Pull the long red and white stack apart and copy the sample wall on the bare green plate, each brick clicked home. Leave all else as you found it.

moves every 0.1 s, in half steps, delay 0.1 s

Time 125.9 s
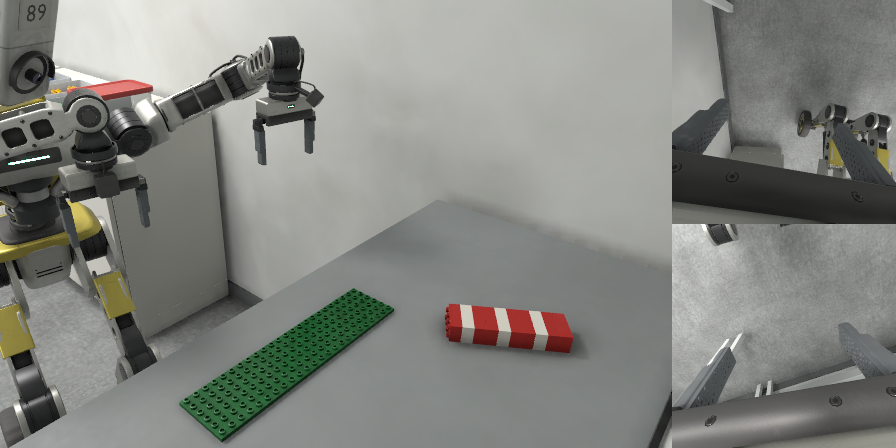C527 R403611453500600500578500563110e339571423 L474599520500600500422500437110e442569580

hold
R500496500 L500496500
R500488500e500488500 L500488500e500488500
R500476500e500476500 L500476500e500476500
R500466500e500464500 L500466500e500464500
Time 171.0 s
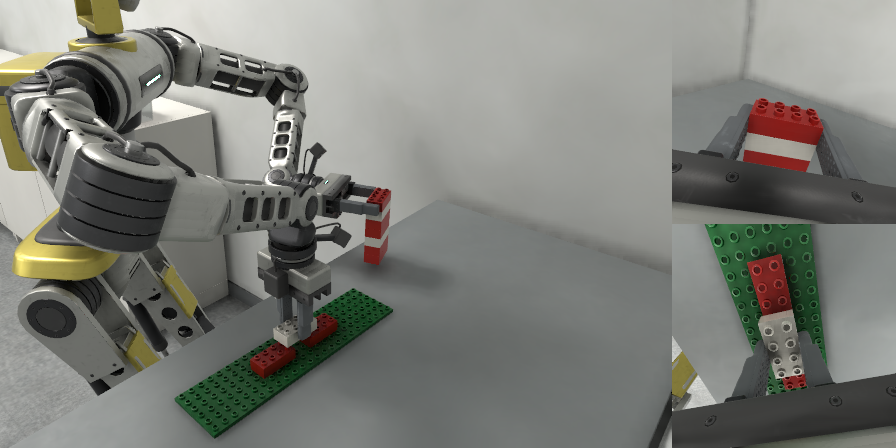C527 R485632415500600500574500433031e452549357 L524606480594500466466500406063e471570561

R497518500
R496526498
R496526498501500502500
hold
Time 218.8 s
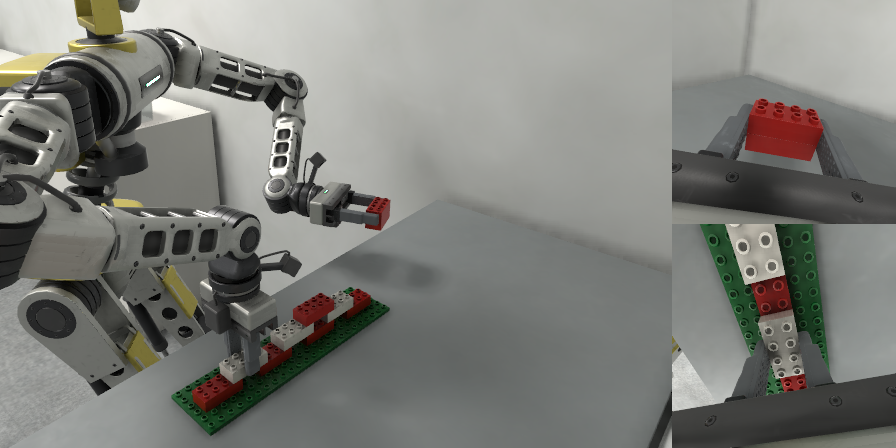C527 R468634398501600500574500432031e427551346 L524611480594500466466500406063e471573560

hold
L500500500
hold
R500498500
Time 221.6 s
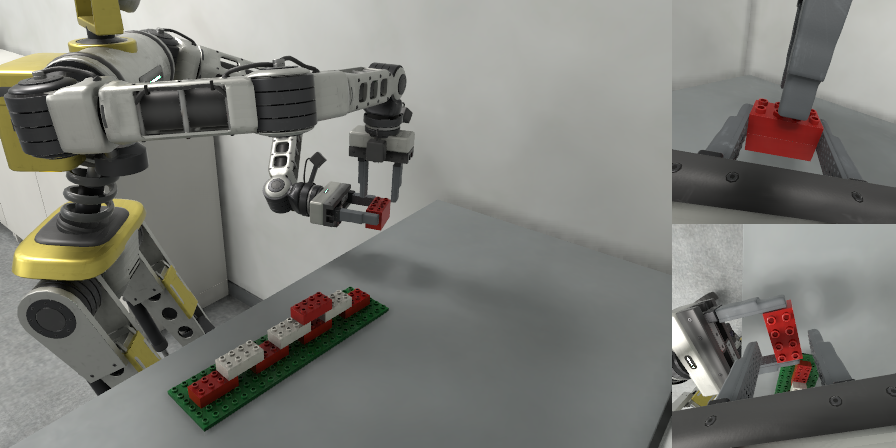C527 R521604481500600500594500466051e483542420 L524610480594500466466500406063e471572560

R502514499
R502526499
R499532498
R499530498
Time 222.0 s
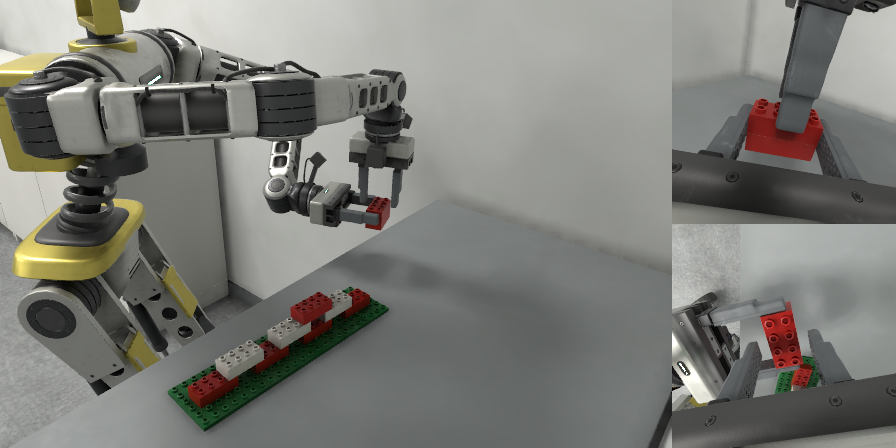C527 R521607481500600500594500466051e483544420 L524611480594500466466500406063e471572560

R500518500
R500506500500500500460
R500500500500500500460
R500500500500500500460
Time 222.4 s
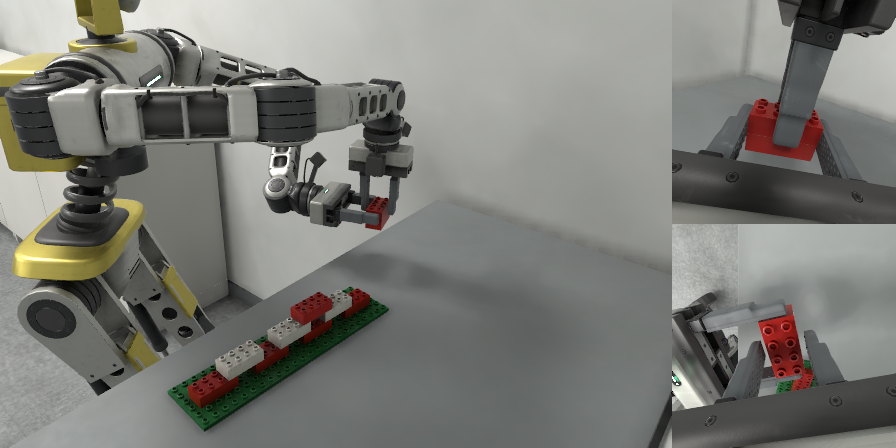C527 R521611481500600500594500466031e483546420 L524610480594500466466500406063e471572560

R500500500500500500490
R500500500500500500490
R500500500500500500490
L500500500500500500510
L500500500500500500508
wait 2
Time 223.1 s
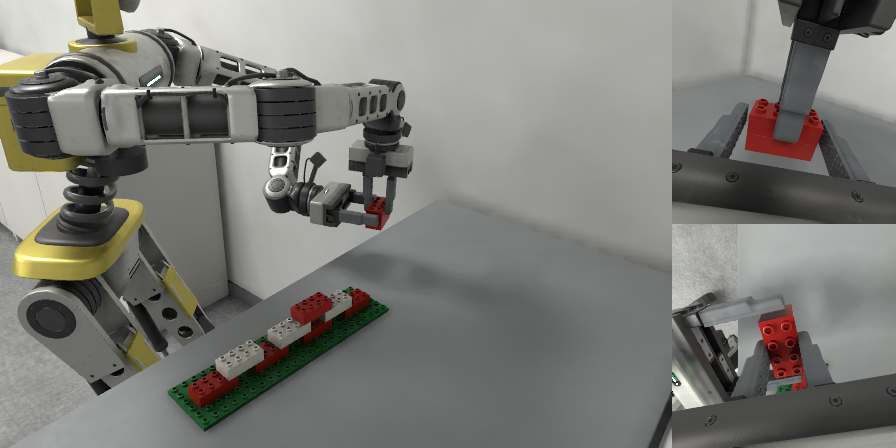C527 R521611481500600500594500466031e483546420 L524610480594500466466500406071e471572560

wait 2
R500496500
R500482500
R501468502
R501474502
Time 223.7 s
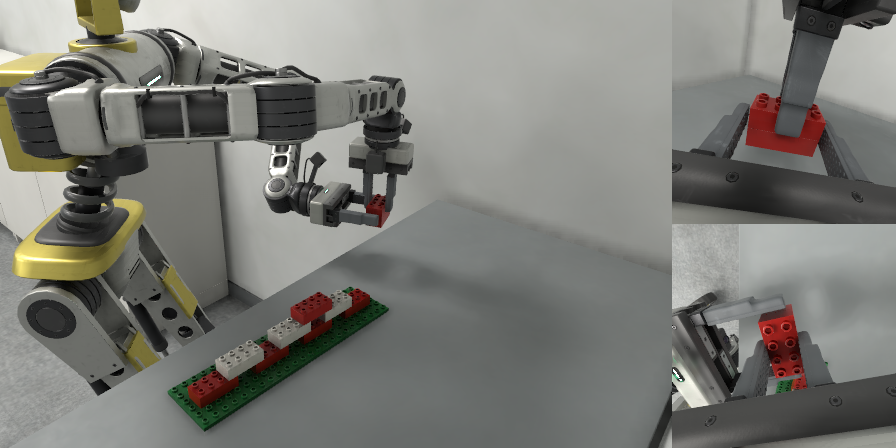C527 R521608481500600500594500466031e483545420 L524611480594500467467500406071e471572560

R500488500 L500500500500500500460
L500500500500500500460
R500500500 L500500500500500500460
L500500500500500500490
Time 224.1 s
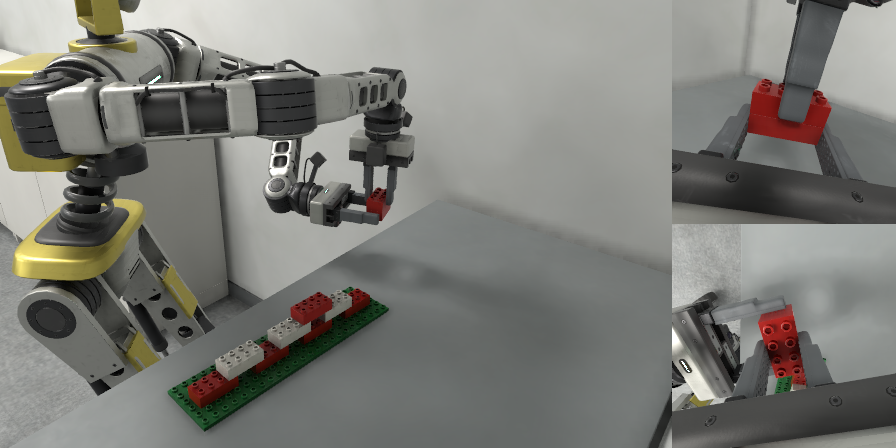C527 R521606481500600500594500466031e483543420 L524610480594500467467500406063e471572560

R500498500 L500500500500500500490
R500480500 L499500498500500500490
R499462498
R492452489
R482452476
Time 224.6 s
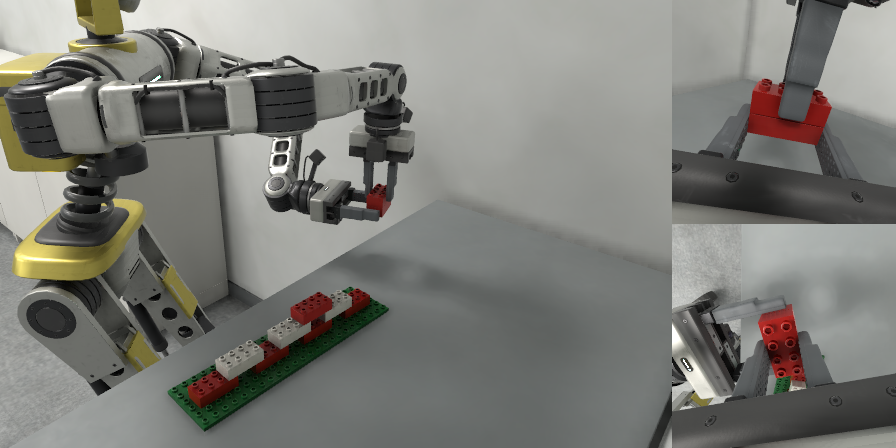C527 R521602480500600500594500466031e483542420 L524608480594498466466500406063e471572560

R464482447500506500500
R451512422500512500500 L500500500
R444526410501516502500
R444530410501516502500
